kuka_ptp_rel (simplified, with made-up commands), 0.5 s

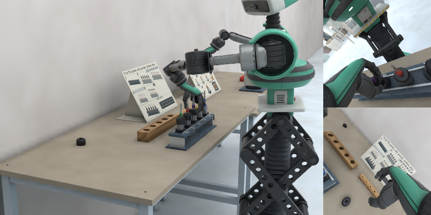R joints 130 118 -114 129 78 -70 9, 356 -420 1062, 0 1 -100, 100 9 0, 58, tips 15 10 124, 24 83 125, 6 83 125, -10 40 66, -22 40 59. L joints 86 1 -101 66 122 -91 -113, 365 -75 931, 0 0 -100, 100 8 0, 30, tips 13 -24 124, 24 -66 125, 7 -74 125, -10 -43 56, -22 -42 51. Torso joints 319. Base. Camera 87 2038 1473, 19 -95 -24, -98 -20 0

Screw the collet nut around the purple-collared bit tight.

R: PTP_REL {A1 0.00, A2 0.00, A3 0.06, A4 0.19, A5 -0.07, A6 -0.08, A7 0.16}
R: GRIP(58.4)
L: PTP_REL {A1 0.20, A2 -0.22, A3 0.13, A4 0.01, A5 -0.02, A6 -0.55, A7 -0.13}
L: GRIP(34.5)
L: SET_thumb({thumb_x 7.1, thumb_y 27.4, thumb_z 8.5})
L: SET_index({index_x 2.4, index_y -10.7, index_z 2.5})
L: SET_middle({middle_x 1.1, middle_y -19.7, middle_z 5.4})
